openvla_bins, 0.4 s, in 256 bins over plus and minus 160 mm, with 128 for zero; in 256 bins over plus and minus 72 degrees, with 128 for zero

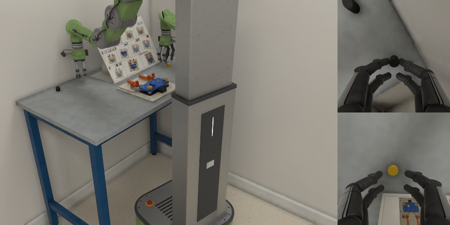R -15 -323 2125, 0 88 48, -53 41 -75, 48, tips 18 -32 147, 18 32 147, -18 31 146, -18 -31 147. L -477 -210 1920, 1 88 48, -27 -46 84, 17, tips 19 17 147, 18 -16 146, -18 -12 145, -18 13 145. Base. Camera 776, -1 -88 -48

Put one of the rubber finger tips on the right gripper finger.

128 128 128 128 128 128 96 128 128 128 128 128 128 128 128 128 128 128 128 128 123 125 128 128 128 5 128 128 128 128 128 128 128 128 128 128 128 128 128 128 128
